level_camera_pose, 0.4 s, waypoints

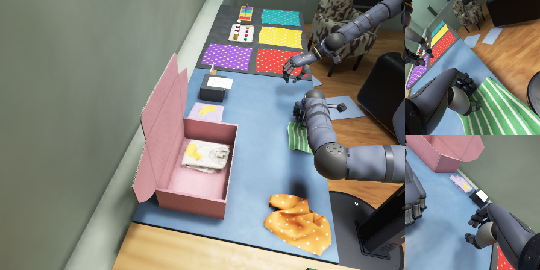R 400 676 963, -21 98 -1, -98 -21 -6, 20, tips 15 29 124, 21 65 125, 4 64 125, -13 64 121, -28 67 109. L 433 769 780, -2 100 -4, -30 -5 -95, 36, tips 15 -21 125, 21 -72 126, 4 -72 125, -13 -72 122, -28 -74 109. Base. Camera 1588, 0 73 68, 100 1 0
R600669491479598499402479494020t500500500i500500500m500500500r500500500l500500500 L608692445498600496470495405036t500500500i500500500m500500500r500500500l500500500 B500500500

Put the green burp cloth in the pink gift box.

R600669491479598499402479494021l500499500 L608693445498600496470495405036m500501500
